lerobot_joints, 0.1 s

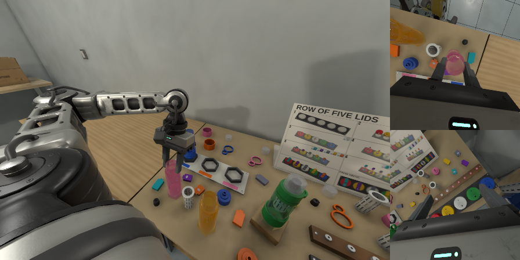R joints 128 73 -103 112 -94 87 47, 461 -359 1109, 49 -9 -87, -17 -99 0, 110. L joints 89 86 -86 131 -75 100 -119, 256 315 950, -25 -7 -97, -26 97 0, 39. Torso joints 384. Base. Head 44 33. Camera 104 62 1277, 60 58 -55, 70 -71 0
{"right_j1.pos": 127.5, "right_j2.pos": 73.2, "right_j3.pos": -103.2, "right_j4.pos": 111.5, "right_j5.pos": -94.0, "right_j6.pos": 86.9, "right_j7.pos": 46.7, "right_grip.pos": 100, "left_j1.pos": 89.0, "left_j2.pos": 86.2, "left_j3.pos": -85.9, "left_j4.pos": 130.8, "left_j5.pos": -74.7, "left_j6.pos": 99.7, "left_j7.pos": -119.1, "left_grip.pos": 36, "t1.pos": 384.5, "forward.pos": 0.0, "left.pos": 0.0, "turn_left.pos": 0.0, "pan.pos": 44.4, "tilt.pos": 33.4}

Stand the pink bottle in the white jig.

{"right_j1.pos": 127.5, "right_j2.pos": 73.1, "right_j3.pos": -103.3, "right_j4.pos": 111.4, "right_j5.pos": -94.0, "right_j6.pos": 86.9, "right_j7.pos": 46.7, "right_grip.pos": 100, "left_j1.pos": 92.2, "left_j2.pos": 83.8, "left_j3.pos": -81.8, "left_j4.pos": 127.3, "left_j5.pos": -69.6, "left_j6.pos": 104.5, "left_j7.pos": -114.9, "left_grip.pos": 27, "t1.pos": 384.6, "forward.pos": 0.0, "left.pos": 0.0, "turn_left.pos": 0.0, "pan.pos": 44.4, "tilt.pos": 33.4}
